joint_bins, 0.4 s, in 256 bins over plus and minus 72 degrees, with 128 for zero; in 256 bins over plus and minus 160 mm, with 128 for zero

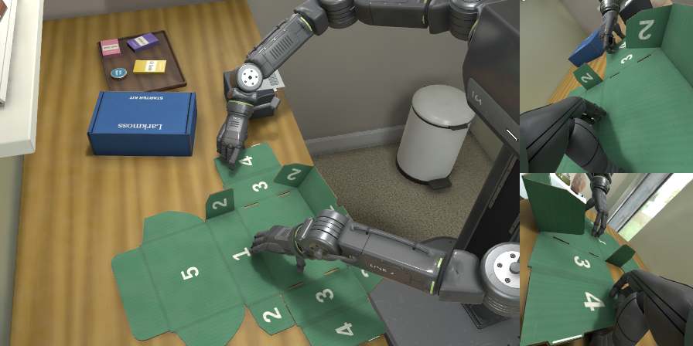R joints 71 53 -94 73 129 -35 -63, 592 -252 3, 10 15 -98, 57 80 18, 28, tips 13 11 90, 13 67 91, 5 36 62, -8 34 55, -18 33 50. L joints 70 28 -85 77 80 -44 -12, 591 37 13, 2 -2 -100, -53 85 -3, 81, tips 13 8 103, 18 -89 104, 3 -90 105, -11 -90 102, -24 -88 86. Torso joints 705. Base. Camera 857 609 958, -24 -63 -74, -94 34 1

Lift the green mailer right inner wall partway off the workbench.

133 126 131 129 129 114 124 89 128 128 128 128 128 128 128 128 128 128 128 128 128 128 128 128 128 128 128 128 128 128 255 128 128 128 128 128 128 128 128 128 128 128 128 128 128 128 128 128 128 128
